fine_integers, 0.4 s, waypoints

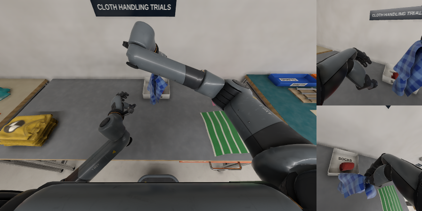R 610 9 1129, -1 -1 -100, 84 -54 -1, 0, tips 15 38 124, 24 51 125, 6 51 126, -13 48 121. L 505 157 1018, 66 -38 -65, -69 -66 -30, 55, tips 17 -11 123, 27 -83 125, 6 -83 125, -16 -82 121. Base. Head 0 52. Camera 125 0 1460, 62 0 -79, 0 -100 0
61032,933,112864,-27584,-15031,171,0,1508,3753,12445,2378,5061,12487,560,5146,12614,-1260,4752,12122,50513,15691,101761,25061,-12744,12909,5494,1691,-1122,12341,2681,-8267,12500,560,-8264,12482,-1575,-8230,12136,0,0,0,-16,9078

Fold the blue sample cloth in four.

60689,3966,112817,-28257,-13750,179,0,2212,7807,10368,2182,2906,11399,560,3628,11815,-1263,4791,12123,50578,14024,101800,25652,-11086,14775,5514,1704,-1151,12341,2697,-8282,12502,560,-8212,12477,-1595,-8245,12138,-1,1,3,-2,9077
